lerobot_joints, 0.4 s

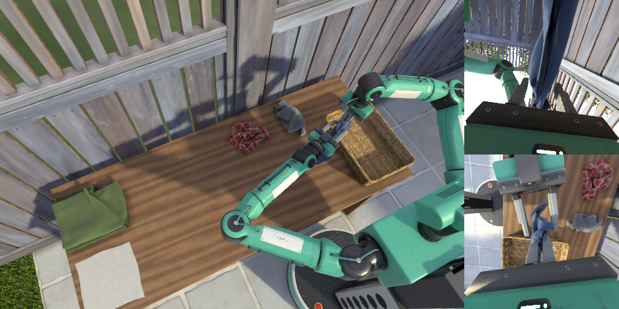R joints 108 22 -77 94 111 -100 -30, 533 -19 1232, -1 14 -99, 95 29 4, 5. L joints 92 51 -92 124 121 1 150, 529 -1 1195, 29 -96 -1, 96 29 -1, 50. Torso joints 638. Base. Camera 119 675 2326, 39 -19 -90, -43 -90 1
{"right_j1.pos": 107.8, "right_j2.pos": 22.4, "right_j3.pos": -76.6, "right_j4.pos": 93.8, "right_j5.pos": 110.7, "right_j6.pos": -100.3, "right_j7.pos": -30.4, "right_grip.pos": 5, "left_j1.pos": 92.2, "left_j2.pos": 50.6, "left_j3.pos": -92.1, "left_j4.pos": 124.1, "left_j5.pos": 120.6, "left_j6.pos": 0.7, "left_j7.pos": 150.4, "left_grip.pos": 46, "t1.pos": 637.6, "forward.pos": 0.0, "left.pos": 0.0, "turn_left.pos": 0.0}

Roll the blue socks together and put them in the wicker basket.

{"right_j1.pos": 107.9, "right_j2.pos": 19.6, "right_j3.pos": -76.4, "right_j4.pos": 93.1, "right_j5.pos": 110.7, "right_j6.pos": -100.0, "right_j7.pos": -28.9, "right_grip.pos": 4, "left_j1.pos": 92.2, "left_j2.pos": 50.6, "left_j3.pos": -92.2, "left_j4.pos": 124.1, "left_j5.pos": 120.6, "left_j6.pos": 0.7, "left_j7.pos": 150.4, "left_grip.pos": 46, "t1.pos": 637.7, "forward.pos": 0.0, "left.pos": 0.0, "turn_left.pos": 0.0}
